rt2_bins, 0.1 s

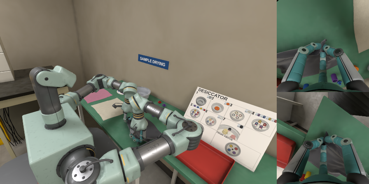R 383 -71 37, 0 -14 -99, 0 99 -14, 4, tips 0 -1 147, 11 8 142, -11 9 148. L 435 124 42, 0 14 -99, 0 99 14, 4, tips 0 4 148, 11 -7 148, -11 -6 147. Base. Camera -9 -484 616, 60 67 -44, 76 -65 3

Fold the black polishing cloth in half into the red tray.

0 128 129 130 128 128 128 247 128 128 128 128 128 128 128 128 128 126 129 131 128 128 128 255 128 128 128 128 128 128 128 128 128 128 128 128
